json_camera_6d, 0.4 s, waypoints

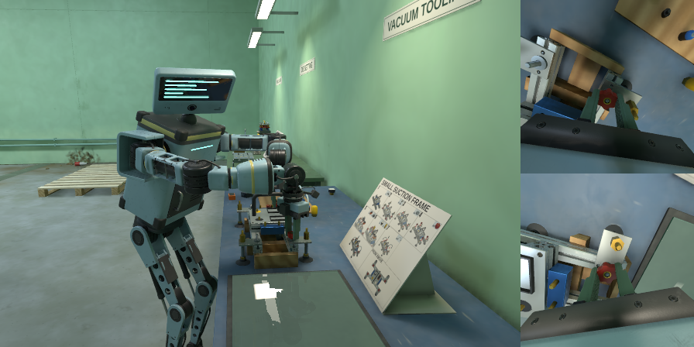R 109 206 1129, 1 98 20, 57 16 -81, 28. L 78 134 1471, 1 98 20, 94 -8 32, 28. Base. Camera 529, -1 -98 -20
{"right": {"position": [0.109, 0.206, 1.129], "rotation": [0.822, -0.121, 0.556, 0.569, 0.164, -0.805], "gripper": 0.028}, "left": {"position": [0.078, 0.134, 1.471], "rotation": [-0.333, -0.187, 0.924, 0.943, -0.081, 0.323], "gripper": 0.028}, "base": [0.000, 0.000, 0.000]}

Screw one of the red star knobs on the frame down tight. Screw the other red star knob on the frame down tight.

{"right": {"position": [0.109, 0.206, 1.129], "rotation": [0.893, -0.097, 0.439, 0.449, 0.180, -0.875], "gripper": 0.043}, "left": {"position": [0.078, 0.134, 1.471], "rotation": [-0.198, -0.204, 0.959, 0.980, -0.063, 0.189], "gripper": 0.043}, "base": [0.000, 0.000, 0.000]}
